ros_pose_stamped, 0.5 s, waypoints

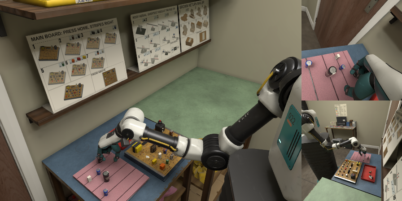R 573 -242 53, 0 0 -100, 99 10 0, 20, tips 14 23 124, 15 71 125, 6 44 74, -10 40 66, -21 39 60. Base. Camera 303 387 735, 13 -85 -52, -99 -16 1
pose: {position: {x: 0.5726, y: -0.2421, z: 0.0531}, orientation: {x: 0.669, y: 0.743, z: 0.002, w: 0.001}}
gripper: {position: 0.0195}
thumb: {thumb_x: 0.0144, thumb_y: 0.0231, thumb_z: 0.1238}
index: {index_x: 0.0151, index_y: 0.0710, index_z: 0.1253}
middle: {middle_x: 0.0065, middle_y: 0.0442, middle_z: 0.0737}
ring: {ring_x: -0.0098, ring_y: 0.0399, ring_z: 0.0659}
little: {little_x: -0.0211, little_y: 0.0394, little_z: 0.0596}
base: {forward: 0.0000, left: 0.0000, turn_left: 0.000}

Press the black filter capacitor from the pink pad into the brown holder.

pose: {position: {x: 0.5744, y: -0.1899, z: 0.0493}, orientation: {x: 0.642, y: 0.767, z: 0.001, w: 0.001}}
gripper: {position: 0.0192}
thumb: {thumb_x: 0.0147, thumb_y: 0.0236, thumb_z: 0.1238}
index: {index_x: 0.0150, index_y: 0.0703, index_z: 0.1252}
middle: {middle_x: 0.0064, middle_y: 0.0433, middle_z: 0.0738}
ring: {ring_x: -0.0099, ring_y: 0.0400, ring_z: 0.0655}
little: {little_x: -0.0209, little_y: 0.0394, little_z: 0.0597}
base: {forward: 0.0000, left: 0.0002, turn_left: 0.000}
